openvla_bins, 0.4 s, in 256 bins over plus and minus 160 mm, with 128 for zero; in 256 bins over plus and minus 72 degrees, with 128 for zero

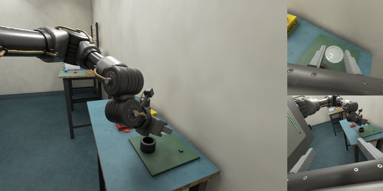R -36 115 -71, -36 -12 93, 93 -6 35, 110. L 70 116 546, 59 36 72, 67 29 -69, 47. Camera 391, 5 -94 -34

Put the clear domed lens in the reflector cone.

128 128 128 128 128 128 255 77 101 171 128 128 128 102
